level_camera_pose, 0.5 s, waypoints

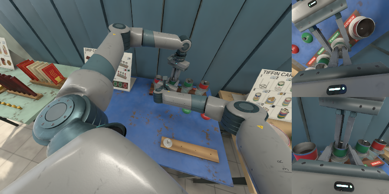R 208 474 576, 51 25 82, 85 0 -53, 57. L 206 471 573, 0 100 0, -68 0 74, 14. Base. Head 44 49. Camera 598, 0 76 66, 100 0 0
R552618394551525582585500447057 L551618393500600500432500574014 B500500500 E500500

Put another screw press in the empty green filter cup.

R552618394551524582585500447049 L551618393500600500467500594000
